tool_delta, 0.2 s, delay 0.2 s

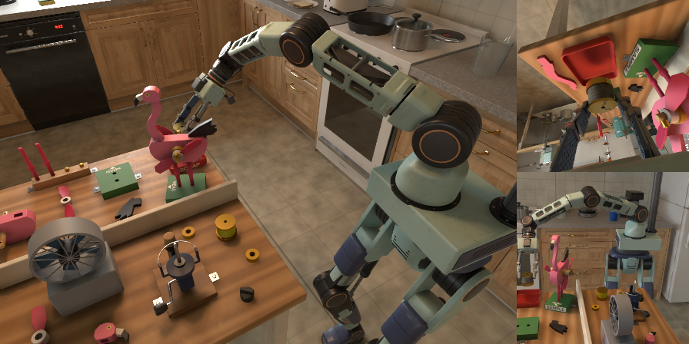R -258 620 961, -62 71 -33, 46 -1 -89, 54. Base. Camera 761, -1 65 76, 100 1 0

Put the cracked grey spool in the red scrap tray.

R530498533500500499491 B500500500
